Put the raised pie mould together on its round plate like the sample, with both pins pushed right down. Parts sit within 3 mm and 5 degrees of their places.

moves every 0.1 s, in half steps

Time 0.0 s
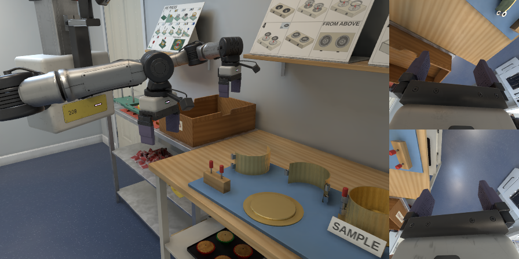C520 R473572436500600500448500415094e395539417 L529570547500600500448500414094e496537620

hold
L482492500
L457478500
L435464501
L426460501
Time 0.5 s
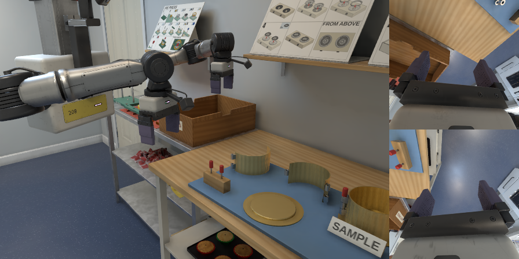C520 R473572436500600500448500415094e395539417 L520565547500600499448500414094e495536623

L421458501
L420460499
L423460500
L428464500e491476505
L448472500e491478505
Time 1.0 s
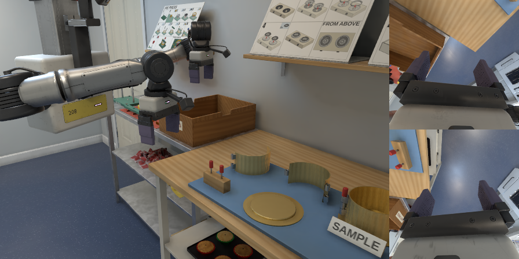C520 R473572436500600500448500415094e395539417 L500555547500600500448500414094e493531626

L475488500
hold
hold
hold
B502499503
B508497512
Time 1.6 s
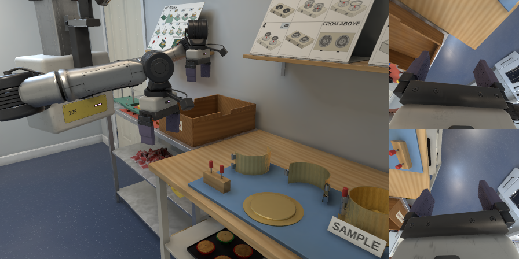C520 R473572436500600500448500415094e395539417 L498554547500600500448500414094e492529626

L502498499 B517493525
B525489538
B533486549
B539482559
B543477567
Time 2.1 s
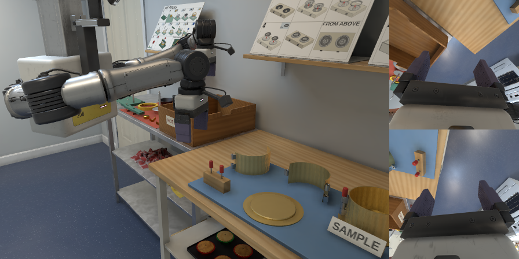C520 R498573441500600500461500408094e423539410 L507554554500600500461500408094e489529631

B547472574
B548469577
B548465580
B545462579
B541461577
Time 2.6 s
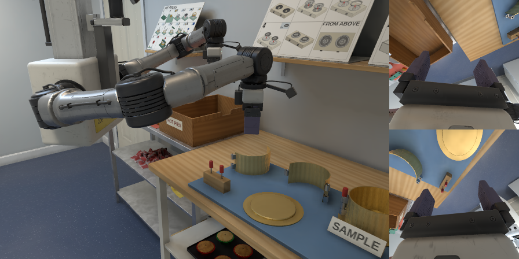C520 R538572454500600500488500401094e475539404 L515554565500600499488499401094e477529634

B537462573
B531464566
B525467557
B519472547
B514478537
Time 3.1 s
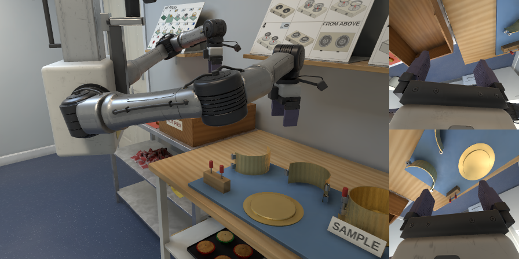C520 R563572468500600500511500401094e512539406 L515554572500600499511499401094e462529630

B509486525
B504494511
hold
hold
hold
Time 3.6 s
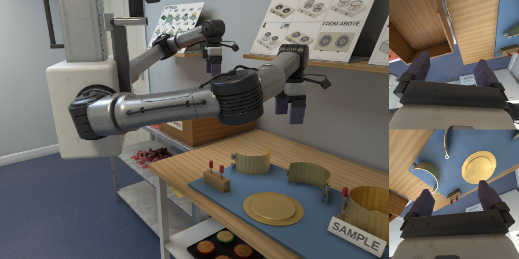C520 R566572472500600500515500401094e519539407 L514554573500600499516499401094e458529629

hold
hold
hold
R515516499500510500460
R531534499500524500460
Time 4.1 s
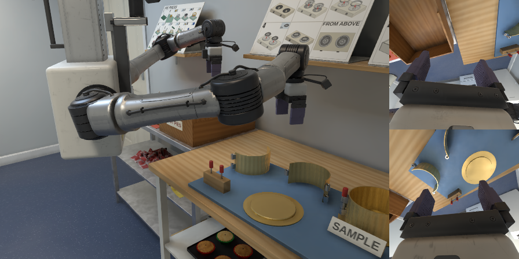C520 R567573472500600500513500401094e519540407 L514554573500600499516499401094e458529629

R546552498500544500460
R555560498500560500500
R559564496500570500460
R557562497500572500460
R557562497499574498462
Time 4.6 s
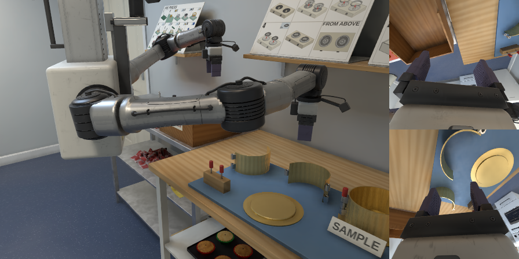C520 R581588471499600500461500408059e522547415 L514554573500600500516500401094e458529629

R555564498499574498500
R554568499501570497500
R551570498501562497500
R538562498500546500500
R522548499500528500500
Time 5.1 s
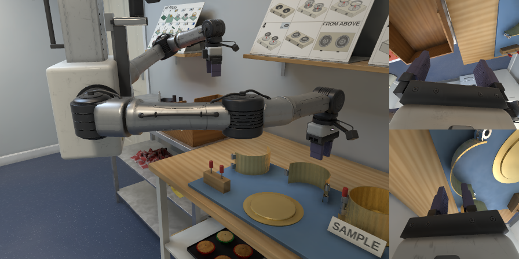C520 R594605471499600500417500444030e525556428 L514554573500600500516500401094e458529629

R511526499499512498500
R504510498499504498500
hold
hold
R500514500
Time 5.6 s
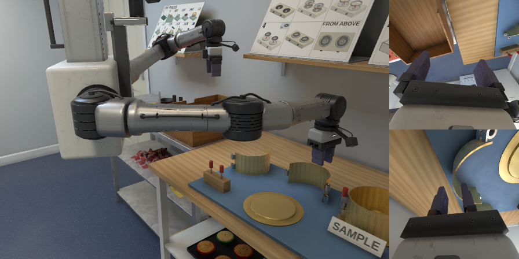C520 R595609471500600500414500449030e525558429 L514554573500600499516499401094e458529629

R499530503500500500490
R498542501
R498544501
R500538500
R500526500
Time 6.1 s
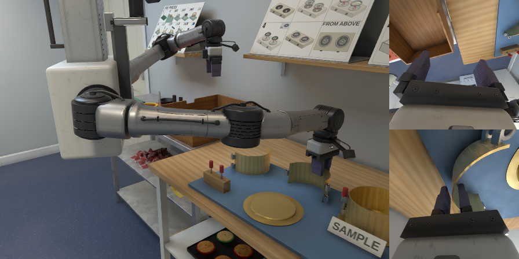C520 R595619471500600500414500449020e525563430 L514554573500600499516499401094e458529629

R500514500
hold
hold
R501500502500500500480
hold
hold
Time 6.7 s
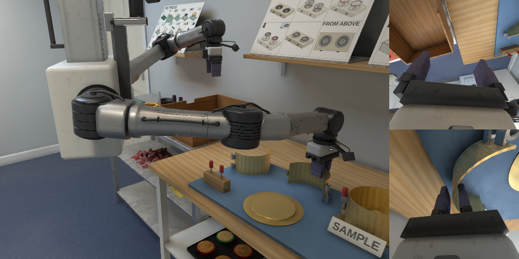C520 R595620471500600500414500449020e525564431 L514554573500600499516499401094e458529629

hold
hold
hold
hold
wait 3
R494482497
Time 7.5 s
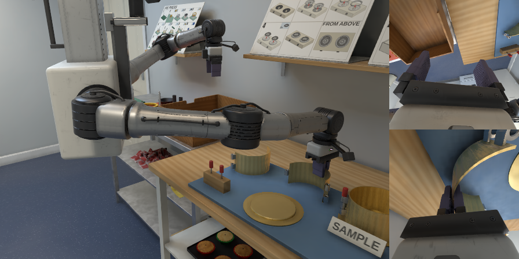C520 R595620471500600500414500449005e525564431 L514554573500600499516499401094e458529629

R486468491500498500500
R464464476500496500500
R441474461500492500500
R423484453500490500500
R416494449501488502500
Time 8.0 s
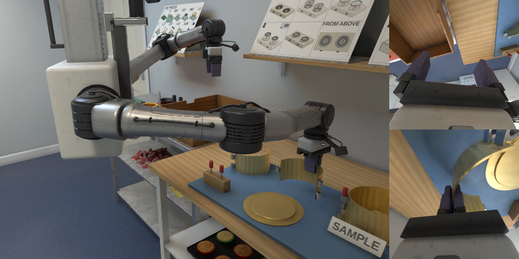C520 R584613464501600500417501444005e522559411 L514554573500600499516499401094e458529629

R417498451501488502500e467488404 Le500500500
R424500455499490503500e467486416
R439500462499492503500
R456500473
R477498487
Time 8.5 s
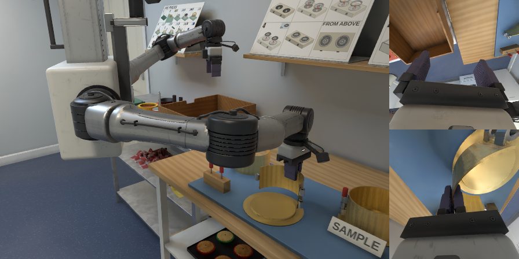C520 R567613454500600500422500438005e514557392 L514554573500600499516499401094e458529629

R493500495500498500500
R500500500
hold
R500502500
R498514496
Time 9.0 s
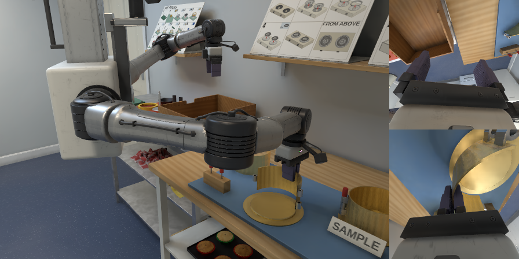C520 R566614453500600500422500437005e513557391 L514554573500600499516499401094e458529629

R497526495
R497528495
R498522496
R498512496
R496506497
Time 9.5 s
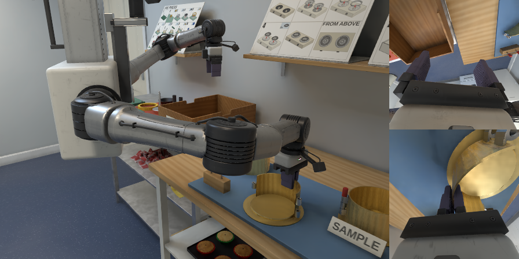C520 R565619452500600500422500437005e513560390 L514554573500600499516499401094e458529629

R494502497
R494502497500500500512
hold
hold
hold
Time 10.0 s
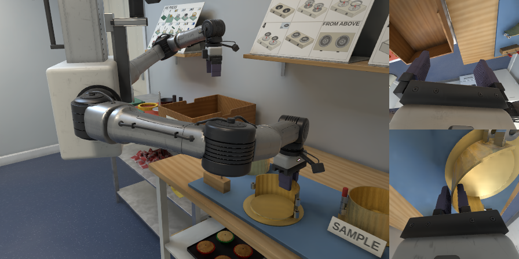C520 R564620451500600500422500437017e512560389 L514554573500600499516499401094e458529629

hold
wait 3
R500474500500500500513
R501444502500498500500
R498418513500490500500
R493414529500476500500
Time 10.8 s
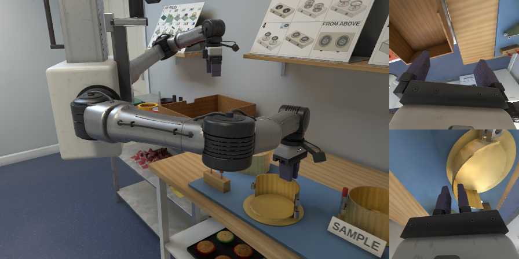C520 R564610452500600500424500435019e512556389 L514554573500600499516499401094e458529629

R485436558500454500500
R478466582500434500500
R475488593500424500500
R475496590498422501500e526490561
R478502586498420501500
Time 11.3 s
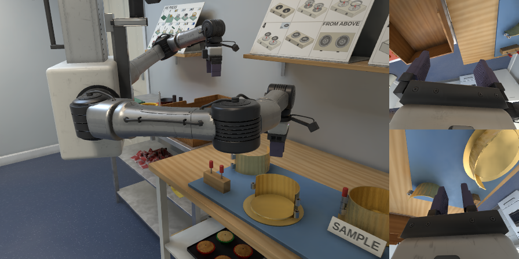C520 R558601472500600500471500404030e518552401 L514554573500600500516500401094e458530629

R478502586500420500500
R476510587500426500500
R476522583500434500500
R482536560501452502500
R492542532501470502500
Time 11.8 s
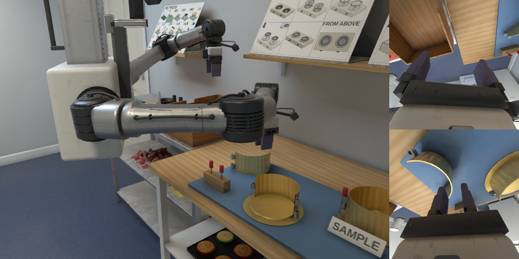C520 R553605493500600500532500405030e523554417 L514554573500600500516500401094e458530629

R498530510
R499510503502496499500
hold
R500500500500500500500
R500504500
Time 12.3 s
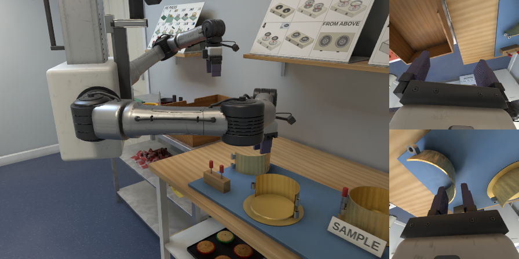C520 R552609494500600500537500407030e523556418 L514554573500600499516499401094e458530629

R500516500
R500530500500500500490
R500540500
R500544500
R499538498
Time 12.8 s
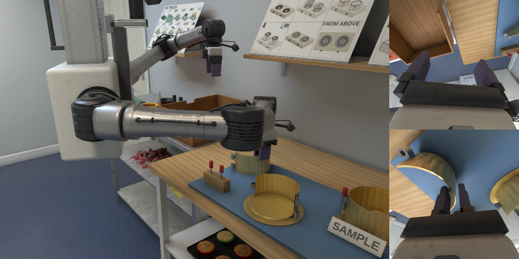C520 R552616494500600500537500407020e523561418 L514554573500600499516499401094e458530629

R500528500
R500514500
hold
hold
R502500499500500500480
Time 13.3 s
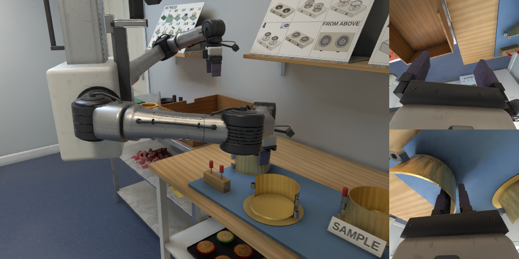C520 R552620494500600500537500407020e523563418 L514554573500600499516499401094e458530629

hold
R500500500
hold
hold
hold
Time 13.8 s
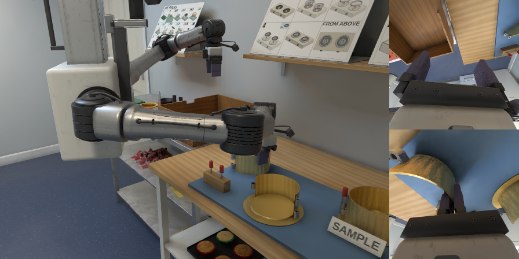C520 R552620494500600500537500407005e523563418 L514554573500600499516499401094e458530629

hold
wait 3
R499474498
R500444496500502500500
R498412483500508500500
R491394466500516500500
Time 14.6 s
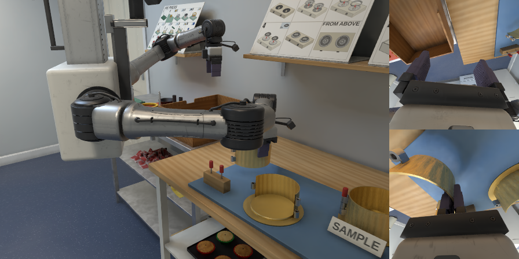C520 R552610493500600500535500406005e523557416 L514554573500600500516499401094e458530629

R481396440500528500500
R476412417500538500500
R471438398500546500500
R468460388501550502500
R466480385501554502500e445486396
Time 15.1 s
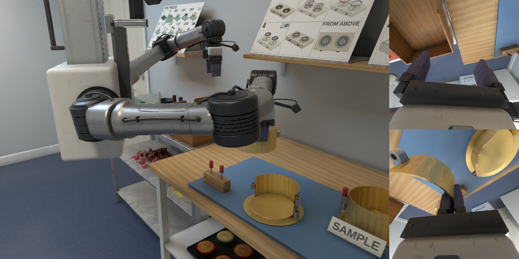C520 R546590471501600501502501400005e515548395 L514554573500600499516499401094e458530629

R467490382499556503500
R466496380499558503500
R467500382500558500500
R467502386500554500500
R470508396500548500500
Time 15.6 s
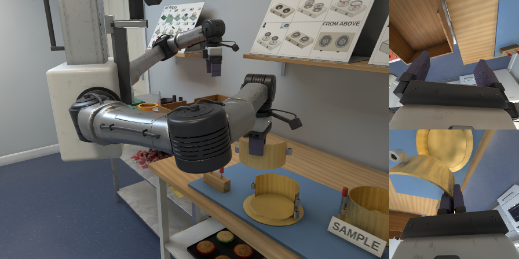C520 R537589440501600501453501412005e497549369 L514554573500600499516499401094e458530629

R477532419499542503500
R483564443499538503500
R489592467500536500500e471530475
R495604482500532500500e487530489
R498590492500520500500e495522496
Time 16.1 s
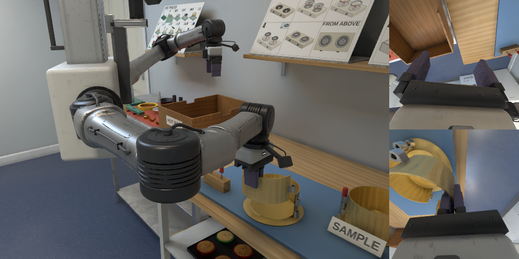C520 R533606426499600500426500433005e486556360 L514554573500600499516499401094e458530629

R501564497
R500532500
R500510500
hold
hold
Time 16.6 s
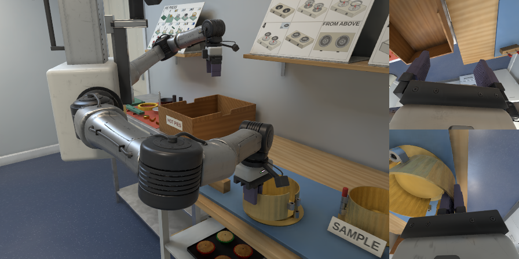C520 R533615426500600500423500436005e486558360 L514554573500600499516499401094e458530629

R506508506500502500500e508494507 Le499492503
R512518510e516496512
R512520510
R508518507
R502510504
